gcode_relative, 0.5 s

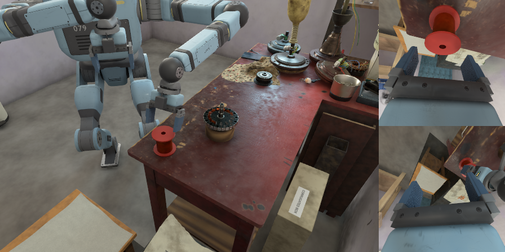R 581 101 284, 0 0 -100, 0 100 0, 94. L 687 230 114, 32 -24 -92, 61 79 1, 94. Camera 1323 196 624, -76 14 -64, 19 98 0

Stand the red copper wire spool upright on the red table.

T1 G91 G1 X0.0 Y0.1 Z0.0
T2 G91 G1 X4.4 Y-3.7 Z-24.1 A-0.5 B0.1 C0.0 S94.0
